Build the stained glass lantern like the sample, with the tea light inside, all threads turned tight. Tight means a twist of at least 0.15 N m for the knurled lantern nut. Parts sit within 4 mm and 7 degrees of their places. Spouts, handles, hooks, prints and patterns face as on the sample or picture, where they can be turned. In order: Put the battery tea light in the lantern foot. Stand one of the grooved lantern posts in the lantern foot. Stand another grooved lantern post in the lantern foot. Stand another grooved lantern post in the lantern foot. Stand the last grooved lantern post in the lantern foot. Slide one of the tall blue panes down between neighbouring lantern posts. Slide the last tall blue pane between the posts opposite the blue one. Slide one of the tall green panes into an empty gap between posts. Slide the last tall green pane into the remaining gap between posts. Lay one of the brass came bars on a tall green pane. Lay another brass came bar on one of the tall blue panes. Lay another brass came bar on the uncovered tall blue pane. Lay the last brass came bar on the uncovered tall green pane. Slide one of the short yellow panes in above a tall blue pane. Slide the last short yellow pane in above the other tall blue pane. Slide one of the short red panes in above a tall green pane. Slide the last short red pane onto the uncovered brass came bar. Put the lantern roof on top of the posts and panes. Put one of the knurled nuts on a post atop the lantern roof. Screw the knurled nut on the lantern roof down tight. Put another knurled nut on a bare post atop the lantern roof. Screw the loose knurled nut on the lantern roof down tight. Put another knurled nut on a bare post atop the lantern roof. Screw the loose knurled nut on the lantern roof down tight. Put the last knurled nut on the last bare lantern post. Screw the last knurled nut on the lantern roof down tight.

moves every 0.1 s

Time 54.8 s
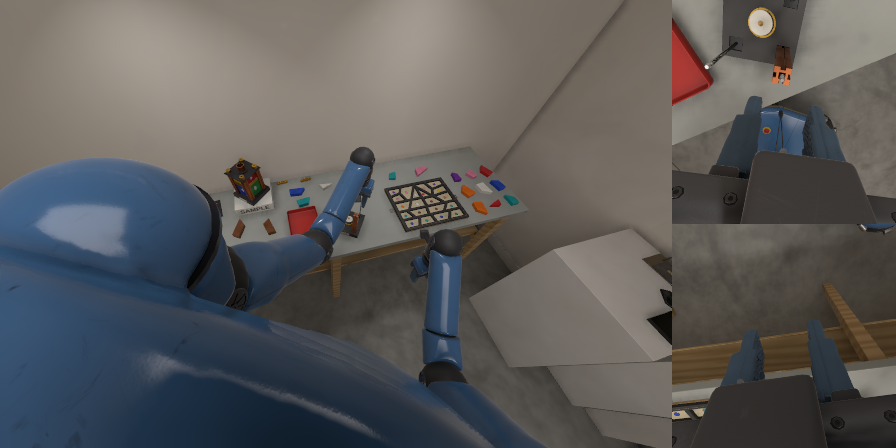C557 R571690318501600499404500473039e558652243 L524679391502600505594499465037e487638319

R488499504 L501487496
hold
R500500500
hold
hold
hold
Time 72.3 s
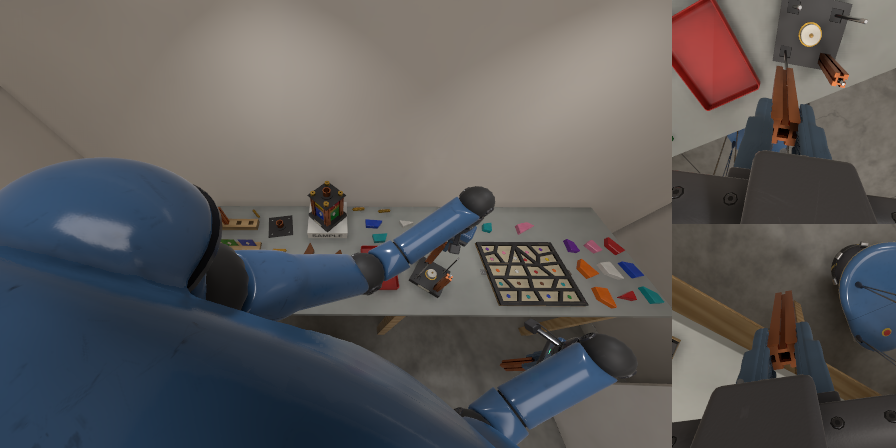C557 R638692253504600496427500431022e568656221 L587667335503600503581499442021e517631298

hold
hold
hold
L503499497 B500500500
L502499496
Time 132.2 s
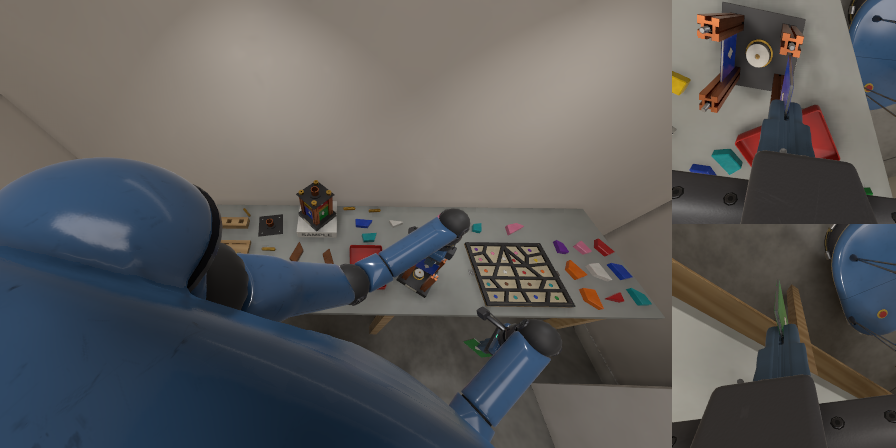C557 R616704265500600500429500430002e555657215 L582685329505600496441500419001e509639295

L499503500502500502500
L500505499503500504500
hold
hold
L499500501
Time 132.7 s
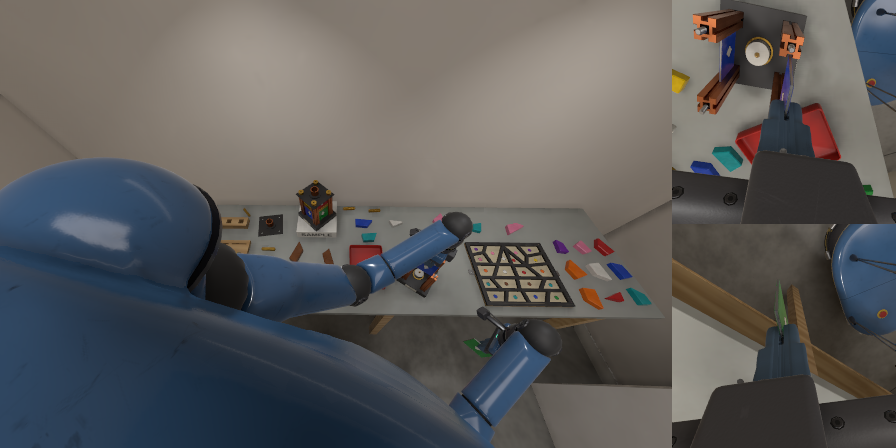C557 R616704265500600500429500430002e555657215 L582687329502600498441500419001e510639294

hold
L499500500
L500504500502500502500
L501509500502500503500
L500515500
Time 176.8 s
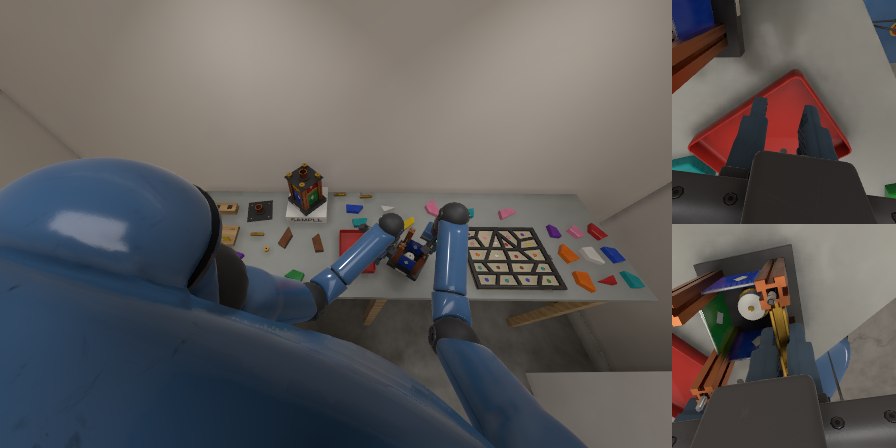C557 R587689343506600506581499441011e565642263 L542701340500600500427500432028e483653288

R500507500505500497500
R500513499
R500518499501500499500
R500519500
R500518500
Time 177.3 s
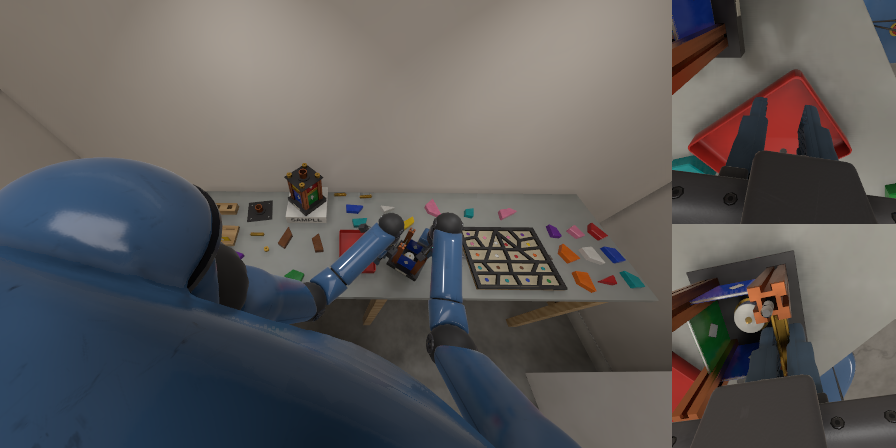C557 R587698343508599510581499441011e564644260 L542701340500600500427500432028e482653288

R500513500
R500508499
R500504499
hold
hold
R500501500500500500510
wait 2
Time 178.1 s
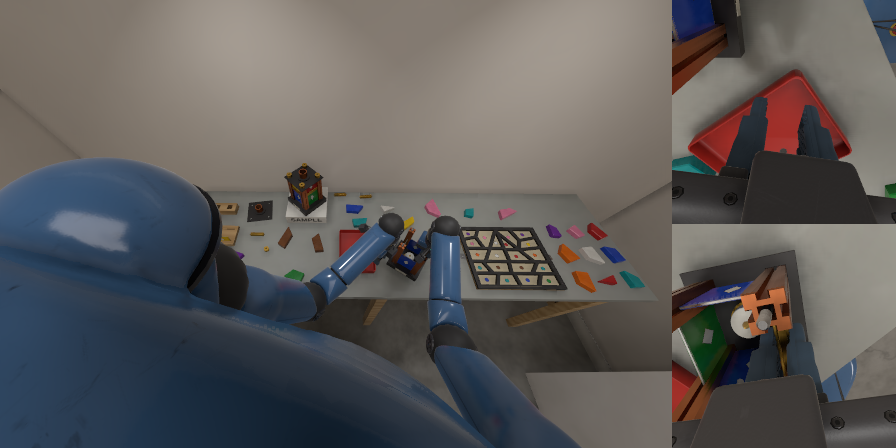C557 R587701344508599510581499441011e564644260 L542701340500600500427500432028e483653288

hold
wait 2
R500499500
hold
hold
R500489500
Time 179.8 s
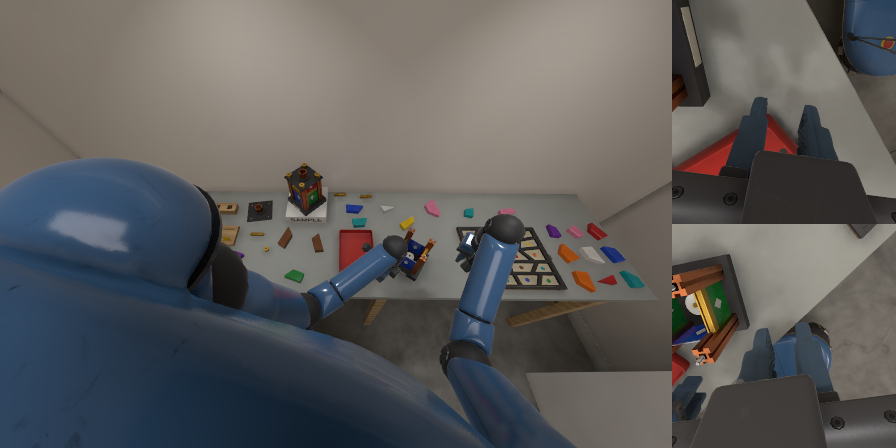C557 R608675324508599510581500441021e570647252 L545712326500600500428500431028e479655282

R537500466
R537500466
R537500466
R537500465
R538499465
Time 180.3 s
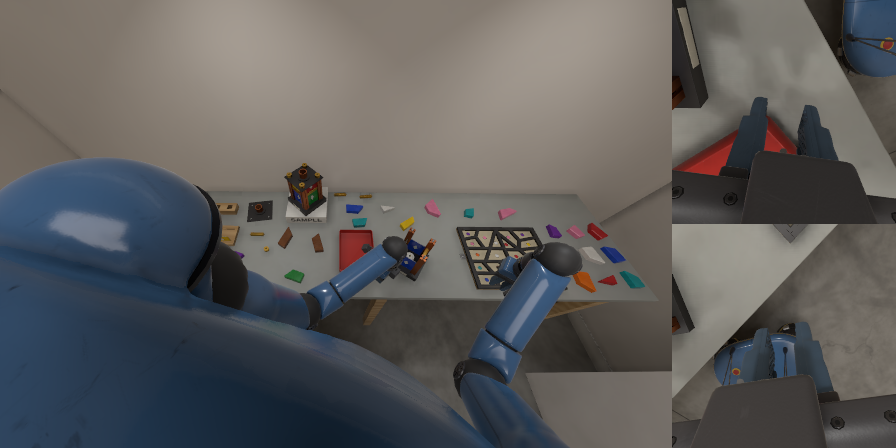C557 R629675304508599510581500441021e577649243 L545712326500600500428500431028e479655281

R538499465
R537499466
R536500466
R535500467
R529499474
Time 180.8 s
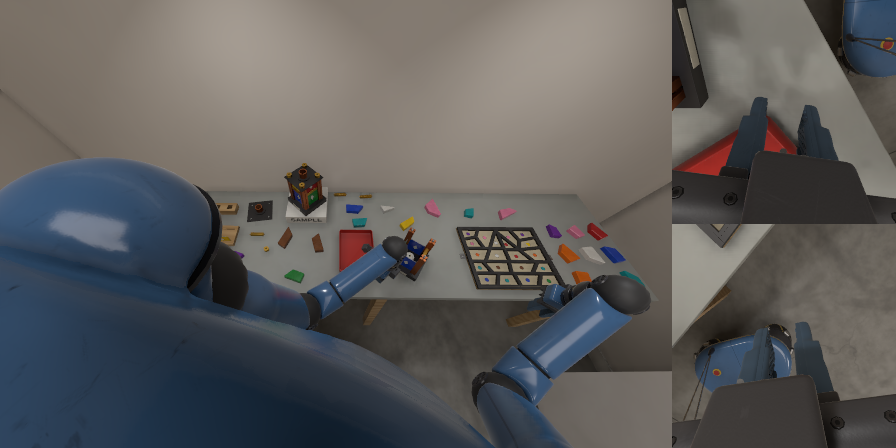C557 R648675286508599510581500441021e584649237 L545712326500600500428500431028e479655281

R521499481
R511500490
R503500497
hold
hold
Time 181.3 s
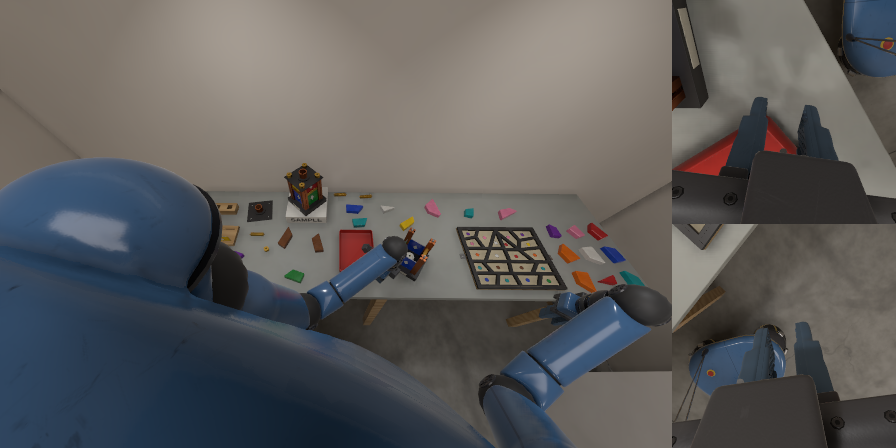C557 R653675282508599510581499441021e587648235 L545712326500600500428500431028e479655281

hold
hold
B502503507
B504510520
B506518534
B508525546
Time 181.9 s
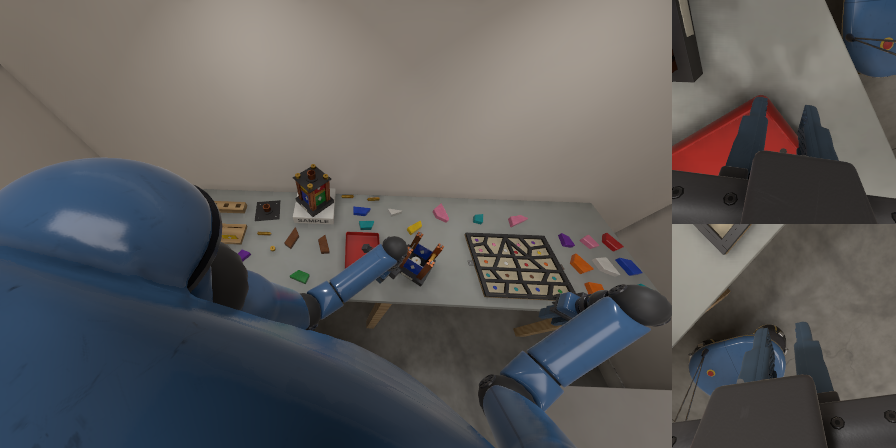C557 R652675283508599511581500441021e585648237 L544712327500600501427500431028e477655283

B510531557
B511535565
B512537570
B512537572
L500499498 B511537570
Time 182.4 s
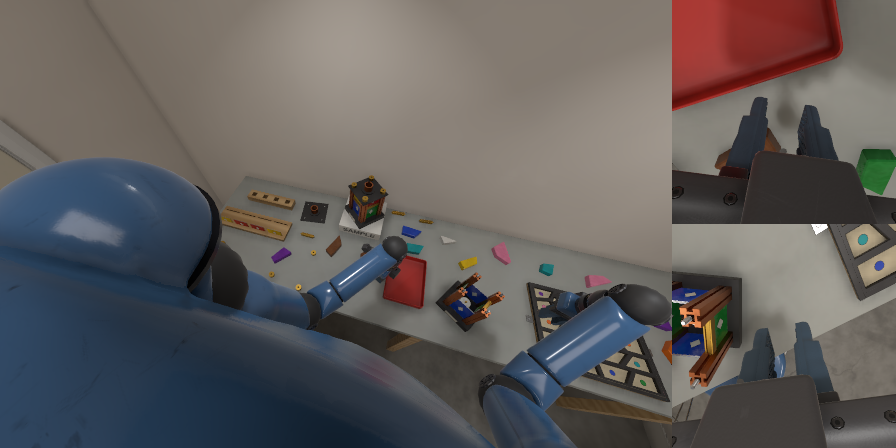C557 R653675282508599510581499441021e586648235 L545712326500600500428500431028e479655281

B510535567
B510531560
B509526551
B507521540
B505514527
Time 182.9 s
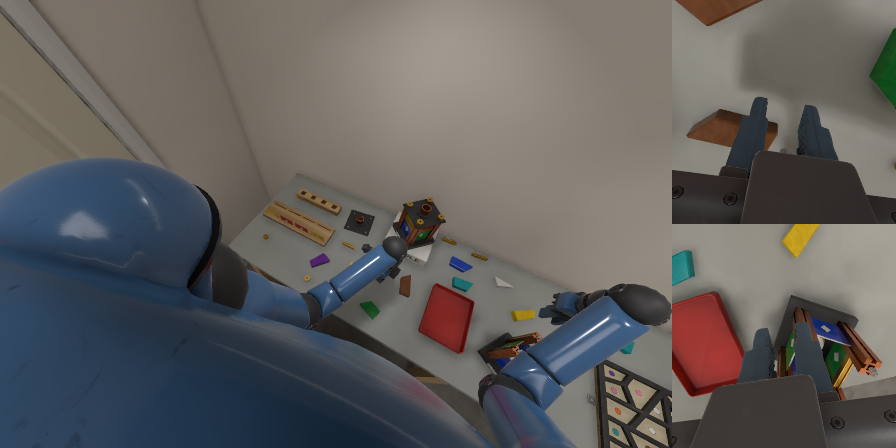C557 R653674281508599510581499441021e587648234 L546712325500600500428500431028e480655280

B502506513
B503502507
B509504513
B517508525
B524513535
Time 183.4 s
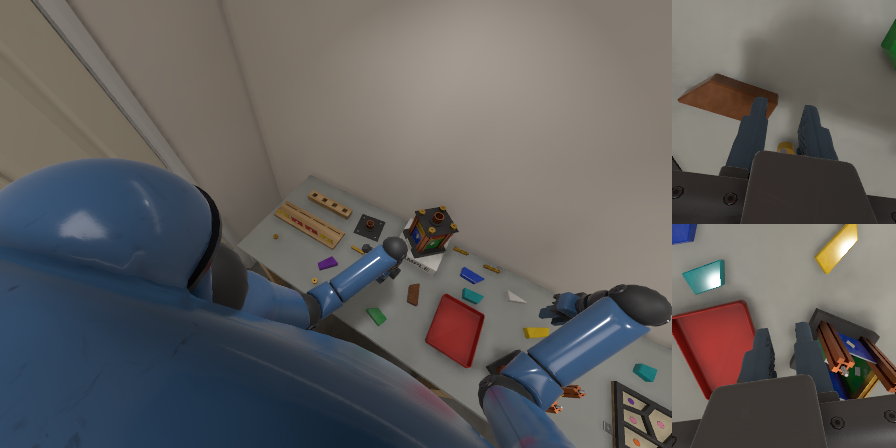C556 R652675283508599511581500441021e586648239 L545711328500600501427501431028e478655285

B528516541
B530518544
B529517543
B526514539
B520511532
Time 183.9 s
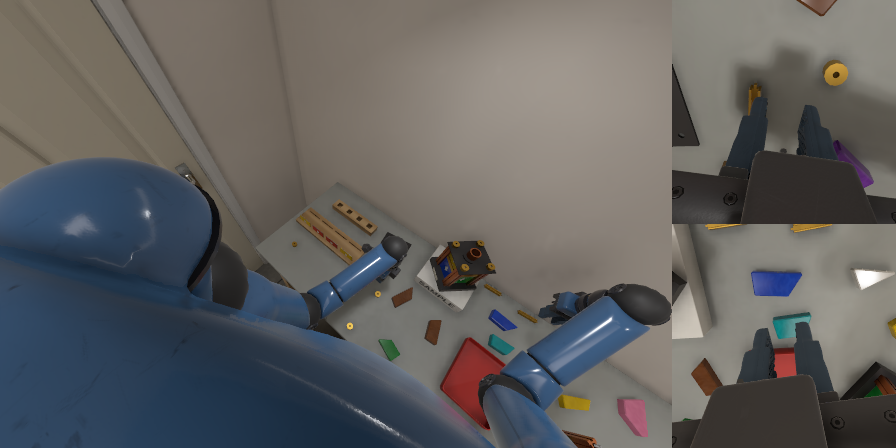C557 R653675281508599510581499441021e587648234 L545712325500600499428500431028e479655280

B513507522
B506503510
hold
hold
hold
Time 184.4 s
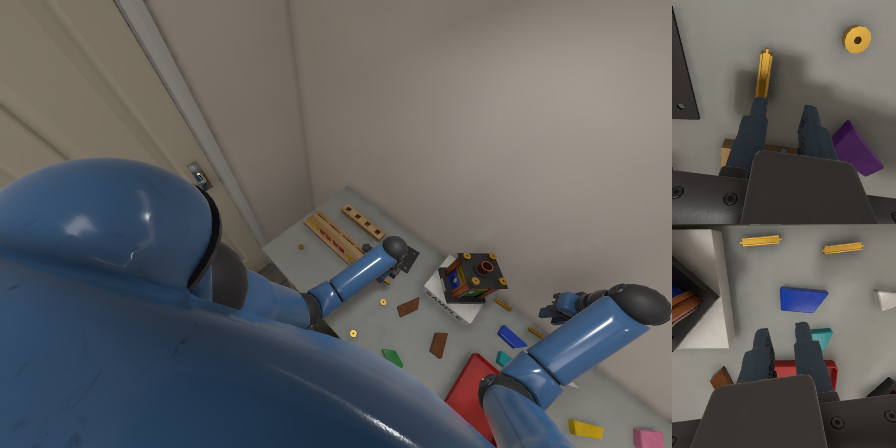C557 R653675282508599510581499441021e587648235 L545712326500600500428500431028e479655281

hold
hold
hold
hold
hold
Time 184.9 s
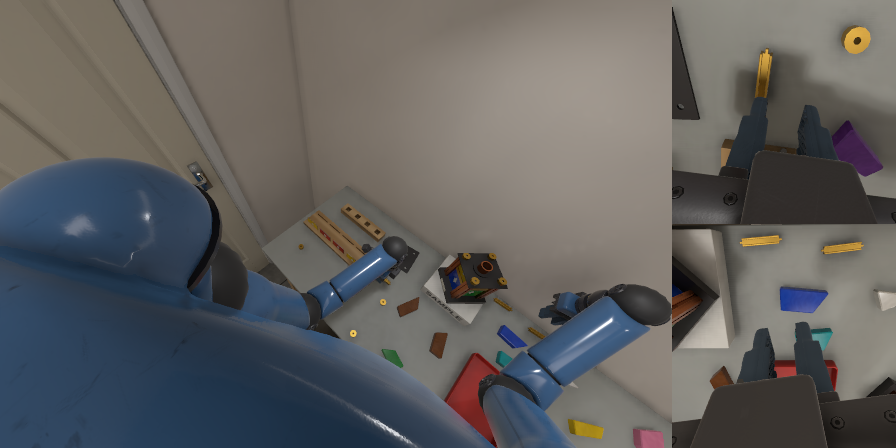C557 R653675282508599510581499441021e587648235 L545712326500600500428500431028e479655281

hold
L505507502
L510515506
L512523508500499500500
L510527506
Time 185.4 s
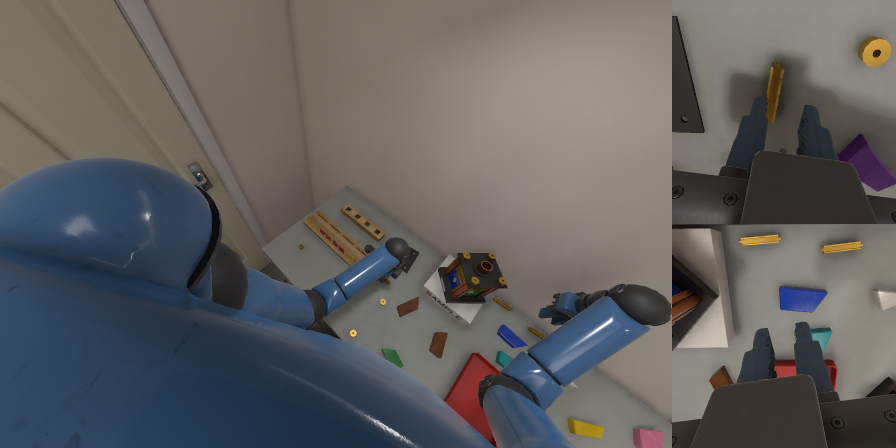C557 R653675282508599510581499441021e587648236 L549718328500600500428500431028e483654284

L506523503
L502515501
L500507499
L499502499
L499500500
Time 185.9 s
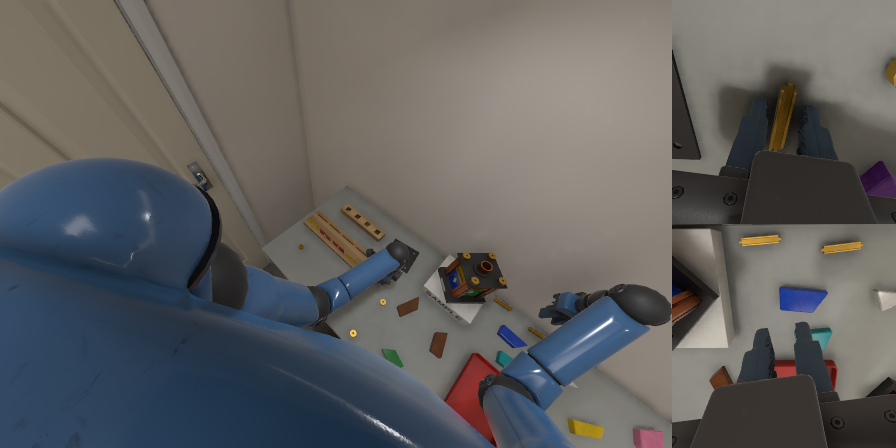C557 R653675282508599510581499441021e587648236 L550726329500600500428500431028e485653285

hold
hold
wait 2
L499500500
hold
hold
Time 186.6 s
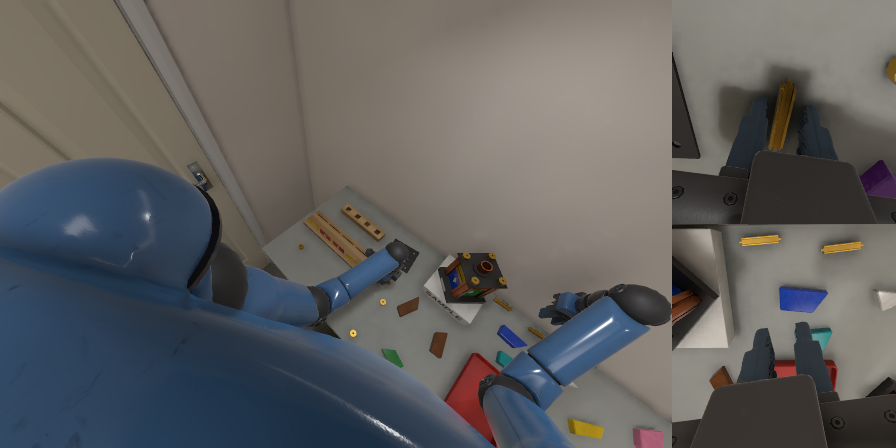C557 R653675282508599510581499441021e587648235 L550726329500600500428500430028e485653285

hold
L500499500500500500471
hold
L500500500
hold
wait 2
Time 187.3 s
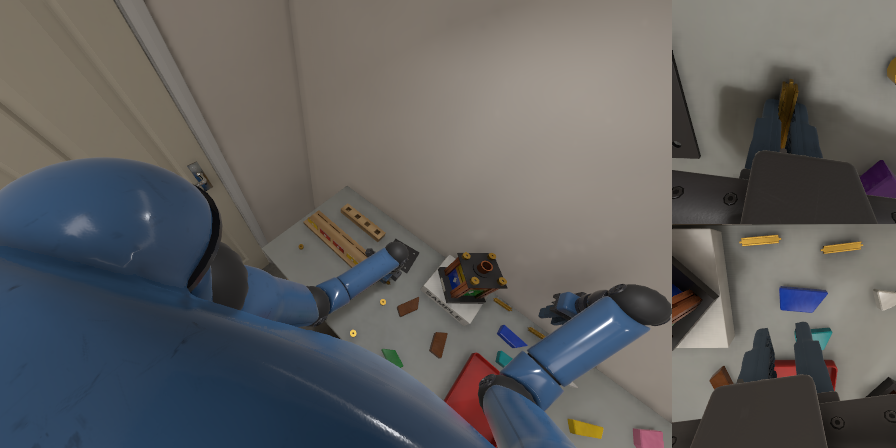C557 R653675282508599510581499441021e587648236 L550726329500600500428500430010e485653285

hold
hold
R502503499499496499500 L500489500
R504507497498492499500 L500477500
R506512496498488498500 L503465498
R509514495498484497500 L508458496
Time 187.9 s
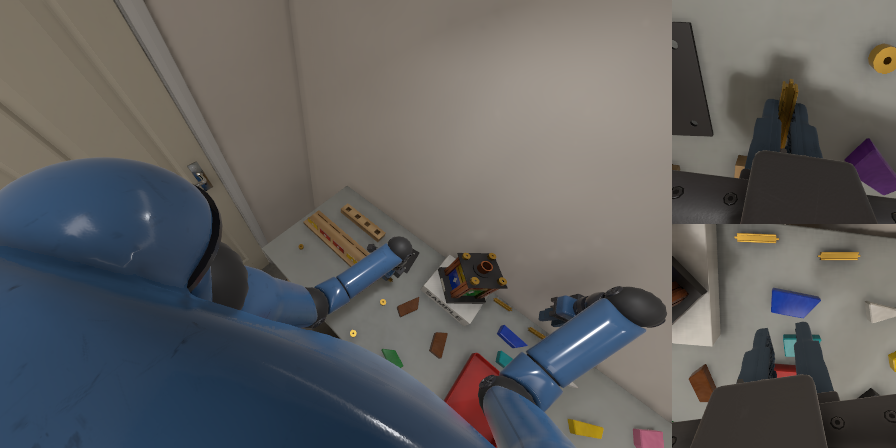C557 R655679281509599509588496454021e587648235 L551714328500600500428500431010e484653284

R510516494497483497500 L519458493500501500500
R510516495497483497500 L529463489500502500500
R510516495497483497500 L535468486500502501500
R510516495498483496500 L537471486500502500500
R510516495498483496500 L538472486499503500500
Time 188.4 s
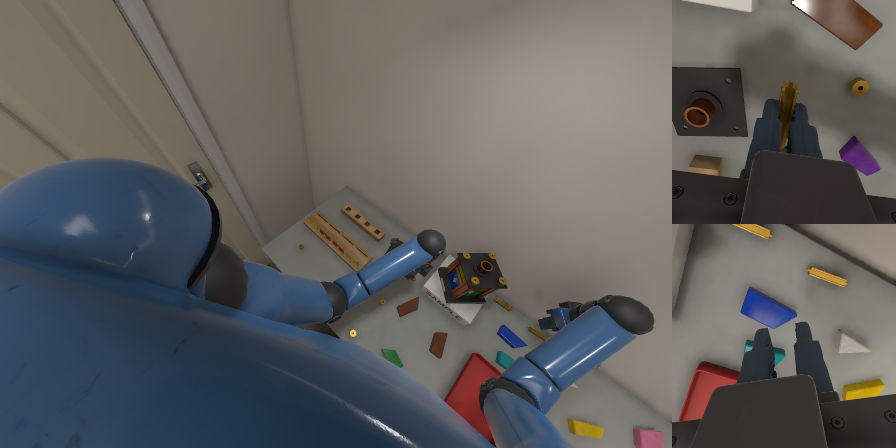C557 R660688278513599507598489485021e586649234 L568695322500600500426500433010e495649286

R509516495498482496500 L537471485499503500500
R509515495498483496500 L536471485500503500500
R510515495499483495500 L535473486500503500500
R510515496499483495500 L529477489500502499500
R509516496499483496500 L520484492500502499500
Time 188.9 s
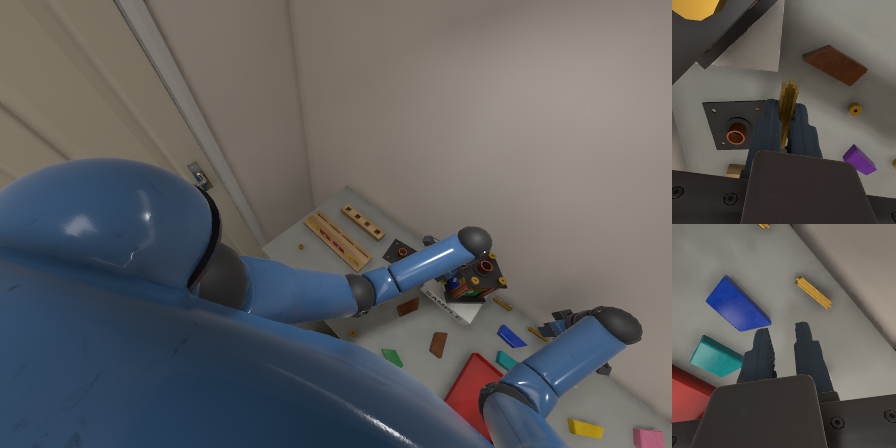C557 R666697275518598509596481519021e586649232 L586681315500600500422500437010e511639288

R510515496500483496500 L510492496
R509515496500482495500 L503497499
R509515497500482495500
R509516496501483495500
R509516496501483496500
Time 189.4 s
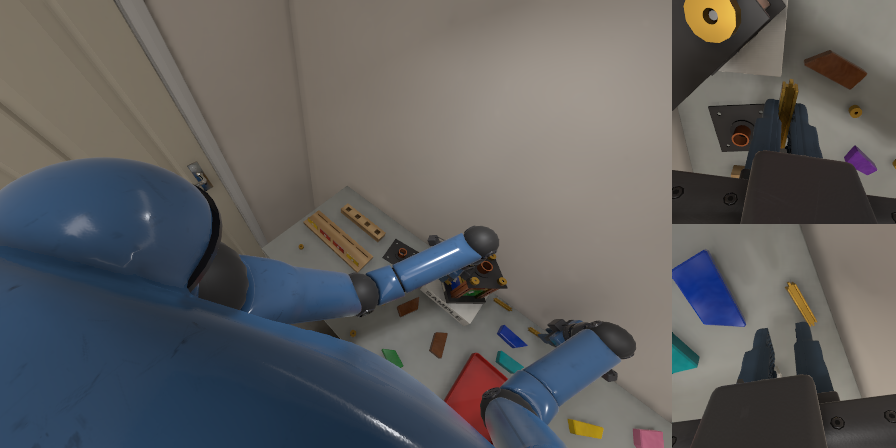C557 R671706273522596516583473549021e586650229 L588680314500600500422500438010e514638288

R509516496501483496500
R510515497502483496500
R509514497501484496500
R507511497501487496500
R504508498501490497500
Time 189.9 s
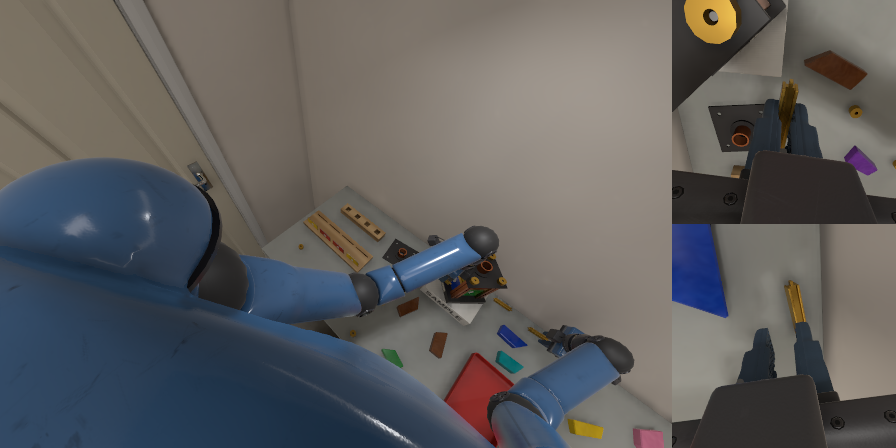C557 R676714272522594525563467570021e589649228 L588680314500600500422500438010e514638288

R502504499501495499500
hold
R500500500500500500500
hold
R500500501
R504504505498500501500
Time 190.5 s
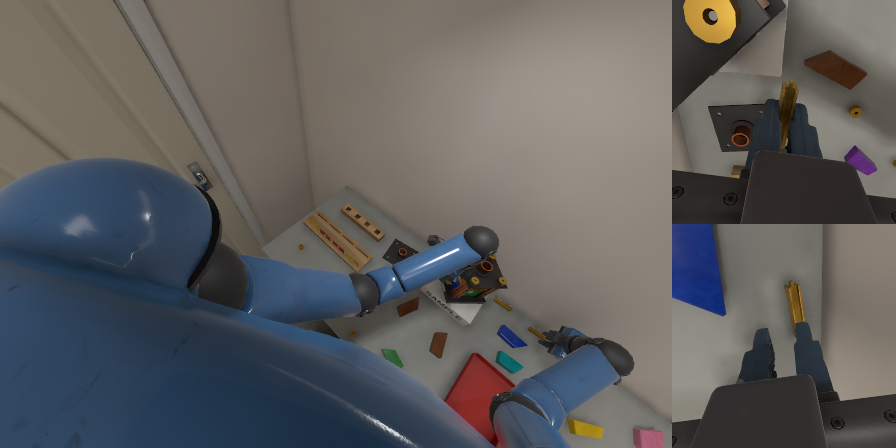C557 R677715272522594526561466572021e590649228 L588680314500600500422500438010e514638288

R509509509496500503500
R511515511496500503500
R510520511497500502500
R507519507
R504512503
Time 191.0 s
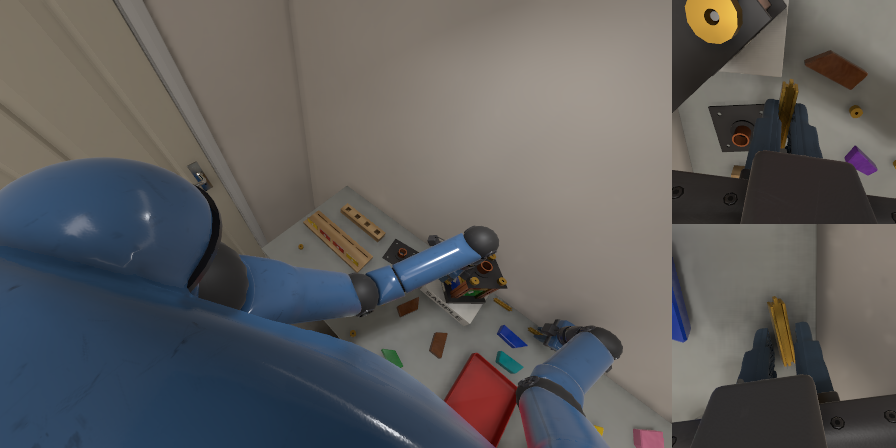C557 R681724277518596521562473574021e601641234 L588680314500600500422500438010e513638288

R500506501
hold
hold
hold
hold
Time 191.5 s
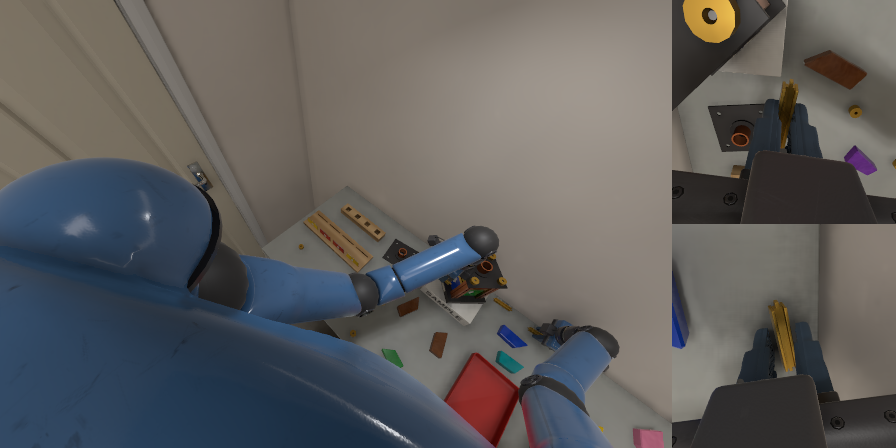C557 R682725277518596521562472574021e602640235 L588680314500600500422500438010e514638288

hold
hold
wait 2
R499499500500500500479
hold
R500500500
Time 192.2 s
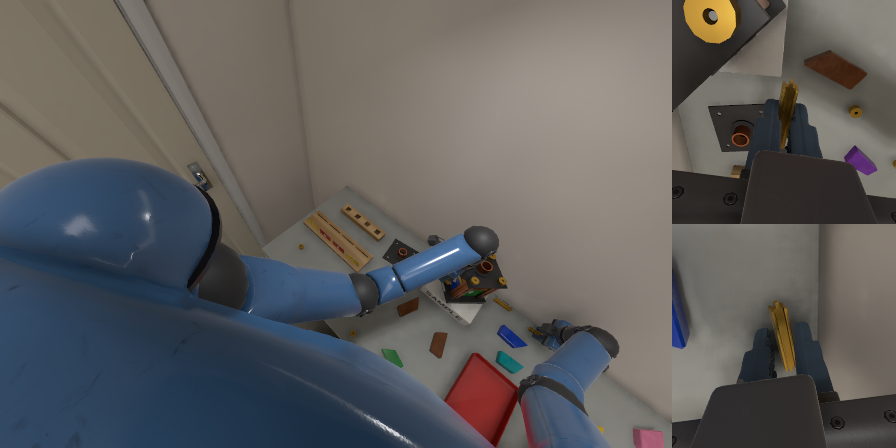C557 R681725277518596521562472574014e602640235 L588680314500600500422500438010e514638288

hold
hold
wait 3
R500490500 L491499497
R500479500 L482499493
R498467499 L477500492
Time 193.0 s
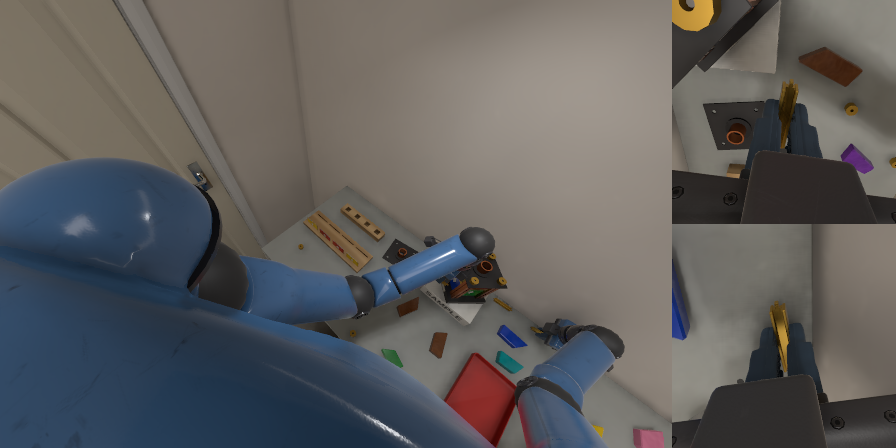C557 R681720277518596521562472573011e600641234 L584680313500600500422500438010e510641287

R495458498 L479499492
R491454496 L487499495
R486456493
R482459491500500501500 L500500500
R481462490
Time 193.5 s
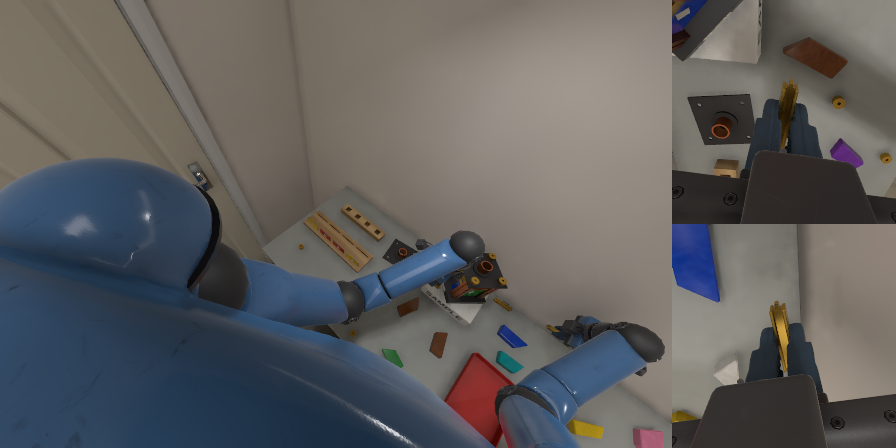C557 R675697274518596521562472573011e592647230 L578680311500600500422500438010e506644285

R484470492
R488478494
R493488497
hold
hold
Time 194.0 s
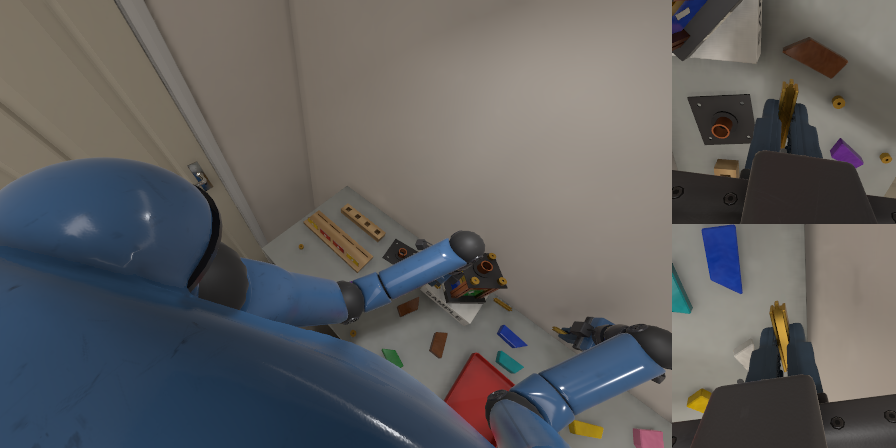C557 R670687272518596521562473573011e588649229 L578680311500600500422500438010e506644285

hold
hold
B493497494
B481492483
B470487473
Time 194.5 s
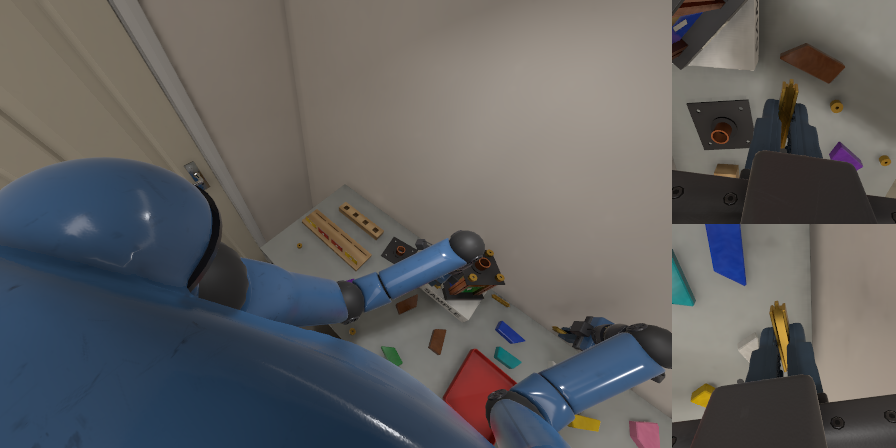C557 R670687270518596520562473574011e588649226 L578681309500600499422500438010e506644282

B462484467
B460483464
B463485466
B472488474
B483493485
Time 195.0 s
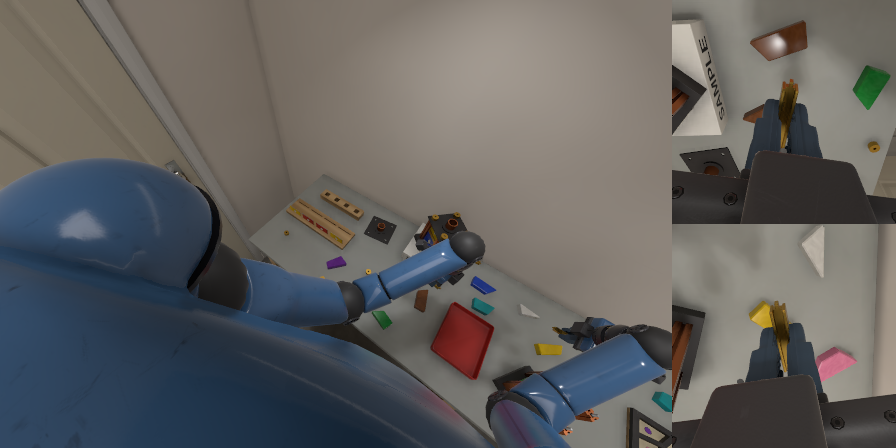C556 R670687273518596522562472573011e588649232 L578680312500600501422501438010e505644288

B495498494
B498496493
B494489483
B488480472
B483474464
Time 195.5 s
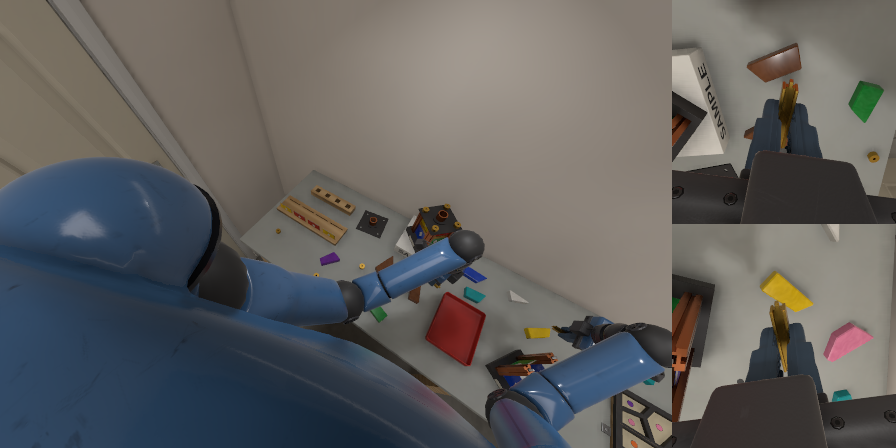C558 R671687270518596520562473574011e589649225 L579680309501600499422500437010e507643281

B479469457
B476467453
B476466451
B477467451
B478468453
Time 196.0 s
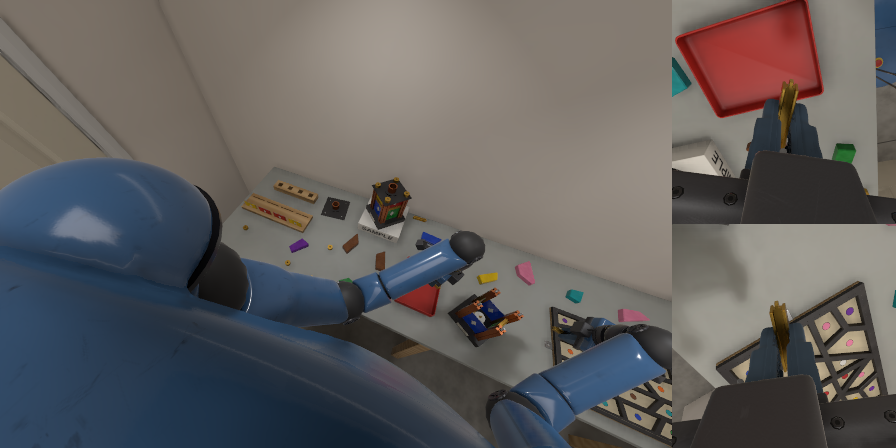C557 R670687272518596521562473573011e588649229 L578680311500600500422500438010e506644285

B480471457
B483475463
B487481471
B491487480
L497500504 B496494490
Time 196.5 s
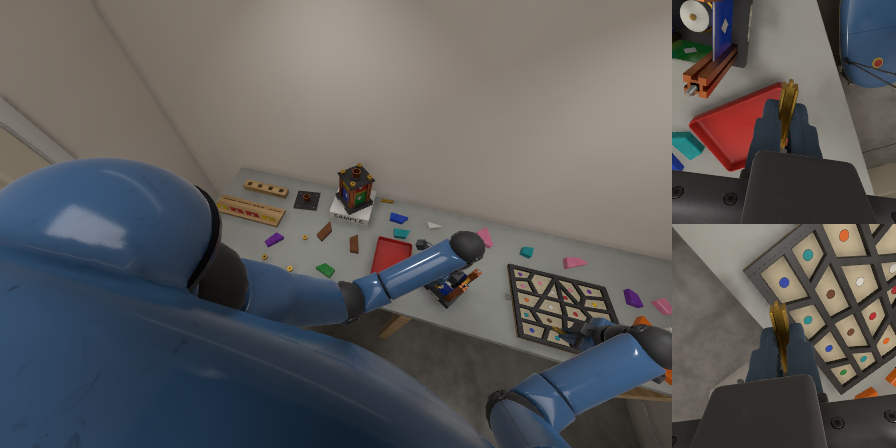C557 R670687272517596521562472573011e587649230 L578680312500600501422500438010e505644287

hold
hold
hold
hold
hold
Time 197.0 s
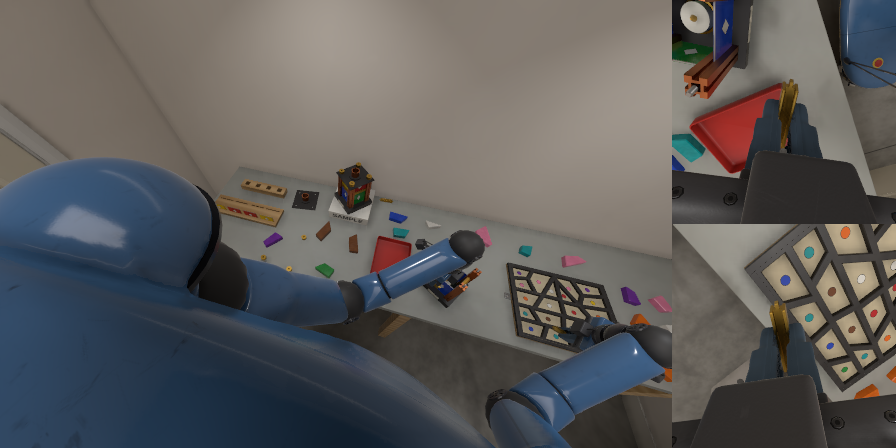C557 R670687271518596521562473574011e589649228 L578680310500600500422500438010e506644284

hold
hold
hold
hold
L510500505
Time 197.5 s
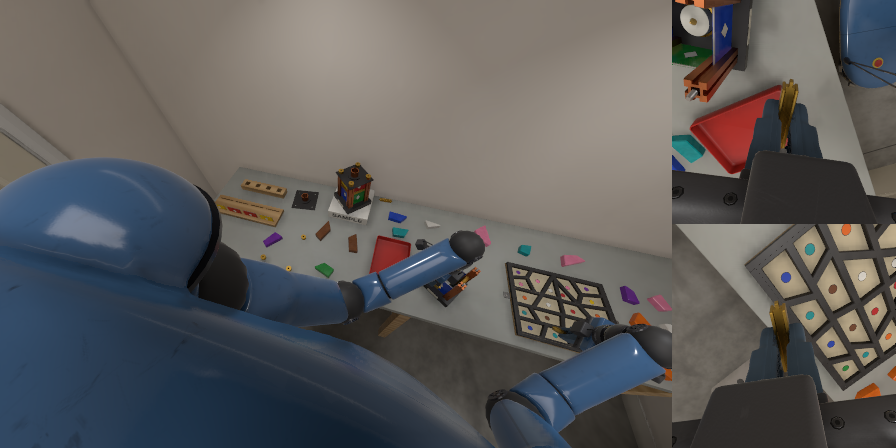C557 R670687272518596521562473573011e588649228 L578680311500600500422500438010e506644285

L523499508
L535499512
L542500515
L537499515
L527499511
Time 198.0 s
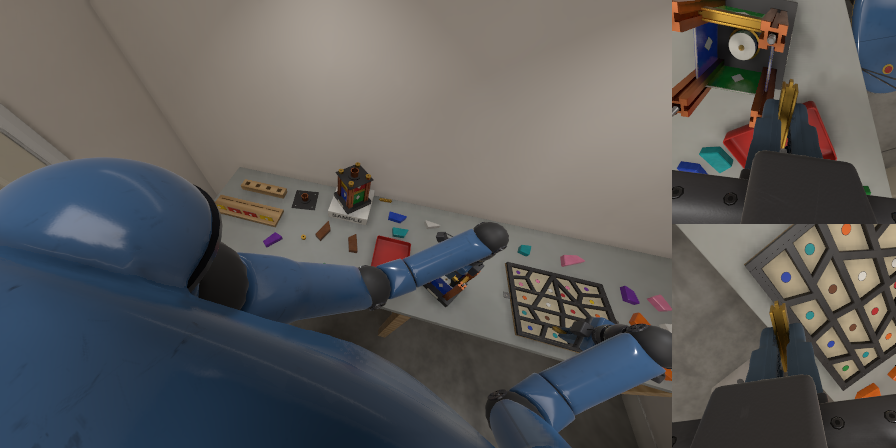C557 R670687272518596521562473573011e588649229 L596680318499600500422500438010e521631291

L514499506
hold
hold
hold
hold
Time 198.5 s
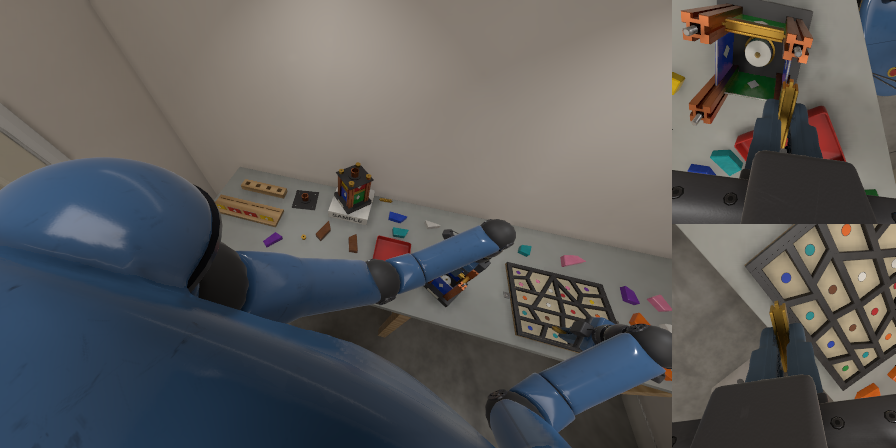C557 R670687272518596521562473573011e588649229 L600680319500600500422500438010e525627292

hold
hold
L500500499
hold
hold
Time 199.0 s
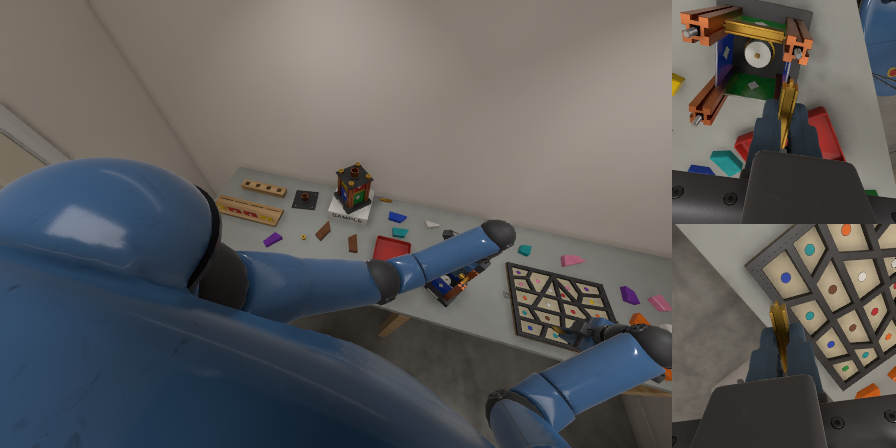C557 R670687272518596521562473573011e588649229 L600680319500600500422500438010e524627292

L500499500
hold
L500501499498500499500
L501504496496501497500
L501508495495501495500
